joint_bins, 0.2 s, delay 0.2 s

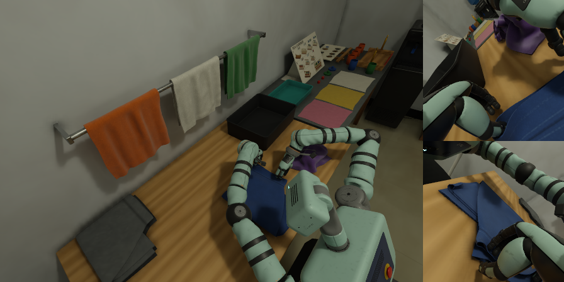R joints 94 111 -49 127 158 -69 -24, 475 -226 807, 1 8 -100, 17 98 8, 22, tips 13 22 105, 18 57 105, 3 57 105. L joints 135 15 -74 51 128 -74 6, 614 -219 808, -1 1 -100, -18 98 1, 22, tips 12 -22 105, 18 -57 105, 3 -56 105. Torso joints 3. Base. Camera 251 417 1644, 54 -50 -68, -73 -67 -9

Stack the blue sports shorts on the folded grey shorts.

128 129 128 127 129 127 127 70 128 128 128 128 128 128 128 128 128 128 126 128 126 127 128 127 70 128 128 128 128 128 128 128 128 128 128 128 128 128
